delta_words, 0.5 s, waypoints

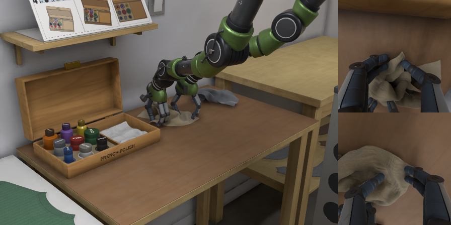R 77 690 1625, 1 100 0, 98 -1 -18, 43, tips 0 -31 145, 12 29 147, -12 29 147. L -42 690 1559, -2 100 2, -68 -2 73, 28, tips 0 24 145, 12 -22 146, -12 -21 146. Base. Camera 1527, 0 39 92, 100 -1 0

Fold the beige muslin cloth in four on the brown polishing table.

R down 4 tipaway 0 close 43t500528492i500477494m500477494 L down 4 near 1 tipaway 0 close 22t500488497i500509498m500508498 B500500500
